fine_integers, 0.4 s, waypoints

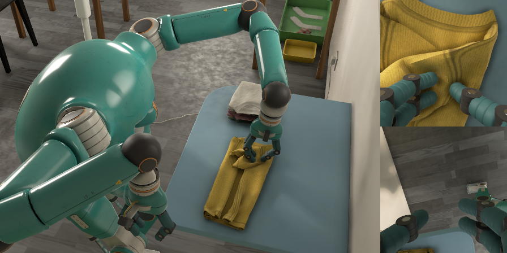R 301 -396 179, -1 0 -100, -98 17 1, 32, tips 0 -25 146, 12 24 147, -12 24 147. L 487 40 26, -10 -1 -100, 99 8 -10, 13, tips 0 15 145, 12 -14 147, -12 -15 147. Base. Camera 536 -920 976, -20 72 -66, 97 26 0
30125,-39576,17936,20118,-23999,-162,3248,0,-2545,14550,1151,2424,14686,-1152,2402,14658,48670,3997,2598,-20873,-22534,1082,1279,0,1538,14544,1152,-1444,14682,-1151,-1457,14706,0,0,0

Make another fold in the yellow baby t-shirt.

30168,-39561,17924,20114,-23993,-160,3241,0,-2599,14595,1152,2507,14726,-1151,2469,14678,48377,3989,2422,-20839,-22501,1194,4330,0,3439,14542,1152,-3233,14683,-1151,-3243,14706,-20,0,0
